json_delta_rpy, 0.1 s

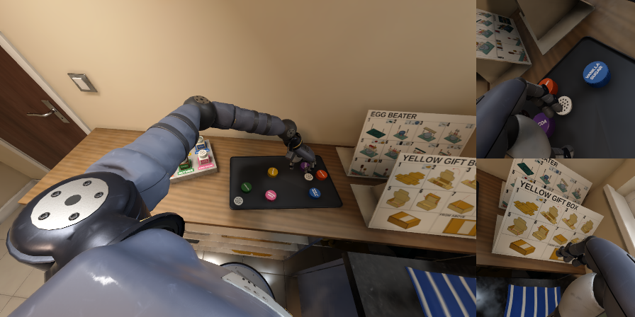R 378 -380 370, 0 0 -100, 100 0 0, 96, tips 15 -12 123, 21 106 124, 4 106 125, -13 107 122, -28 104 102. L 609 46 66, 0 1 -100, -40 92 1, 46, tips 15 -16 124, 24 -77 125, 7 -77 125, -10 -40 66, -21 -39 60. Base. Head 34 50. Camera 114 44 636, 53 35 -77, 55 -83 0

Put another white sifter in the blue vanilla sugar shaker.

{"left": {"position": {"x": 5.8, "y": -13.5, "z": -4.6}, "rotation": {"roll": 0.0, "pitch": 0.2, "yaw": -5.8}}}
